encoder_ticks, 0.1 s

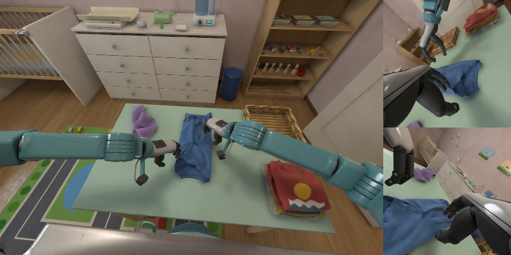R joints 52 34 -72 111 23 -56 44, 481 -42 881, 16 11 -98, 81 55 19, 43, tips 15 18 124, 21 76 125, 4 76 125. L joints 65 53 -94 129 29 -51 47, 371 111 868, 2 -2 -100, -70 71 -3, 44, tips 15 -18 124, 21 -76 125, 4 -77 126. Torso joints 330. Base. Camera 135 7 1379, 61 5 -79, 9 -100 0
2643,2436,1228,3308,2307,1415,2550,43,15,18,124,21,76,125,4,76,125,2792,2648,975,3520,2380,1471,2582,44,15,-18,124,21,-76,125,4,-77,126,330,0,0,2048

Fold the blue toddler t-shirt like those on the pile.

2606,2452,1226,3383,2262,1350,2593,44,15,18,124,21,76,125,4,76,125,2770,2633,976,3537,2315,1427,2659,44,15,-17,124,21,-76,125,4,-77,126,330,0,0,2048
